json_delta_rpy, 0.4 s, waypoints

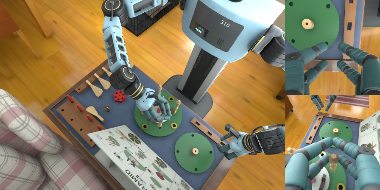R 478 78 201, -19 80 -57, 97 24 1, 0, tips 19 -6 131, 19 7 130, -19 17 131, -19 -13 132. L 378 324 114, 5 -24 -97, -100 0 -5, 17, tips 19 17 131, 19 -17 131, -19 -16 131, -19 16 131. Base. Camera 727 169 884, -34 -28 -90, -68 73 3

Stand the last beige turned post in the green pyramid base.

{"right": {"position": {"x": -4.8, "y": 4.4, "z": -19.2}, "rotation": {"roll": 0.1, "pitch": -0.1, "yaw": 0.8}, "thumb": {"thumb_x": 0.0, "thumb_y": 1.9, "thumb_z": -0.5}, "index": {"index_x": 0.0, "index_y": -3.6, "index_z": -0.7}, "middle": {"middle_x": 0.0, "middle_y": -6.5, "middle_z": -1.6}, "ring": {"ring_x": 0.0, "ring_y": 7.1, "ring_z": -2.4}}, "left": {"position": {"x": -0.1, "y": -0.4, "z": -0.1}, "rotation": {"roll": 0.1, "pitch": 0.0, "yaw": 0.0}, "grip": 0.15, "index": {"index_x": 0.0, "index_y": 0.1, "index_z": 0.1}, "middle": {"middle_x": 0.0, "middle_y": -0.2, "middle_z": -0.2}, "ring": {"ring_x": 0.0, "ring_y": 0.3, "ring_z": -0.2}}, "base": {"forward": 0.0, "left": -0.1, "turn_left": 0.0}}
